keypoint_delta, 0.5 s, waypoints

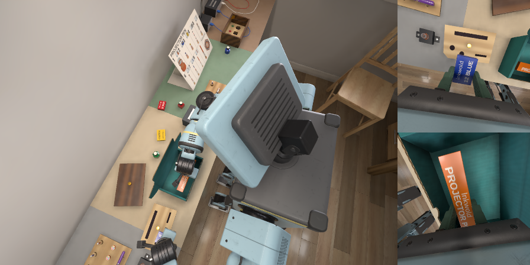R -32 1041 179, 0 100 0, -93 0 37, 34. L -117 926 -122, -12 99 5, 37 0 93, 42. Base. Camera 1098, 3 93 37, 100 -3 0

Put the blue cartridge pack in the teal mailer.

R500534500487501504513500494 L500500500495500487505500512 B500500500
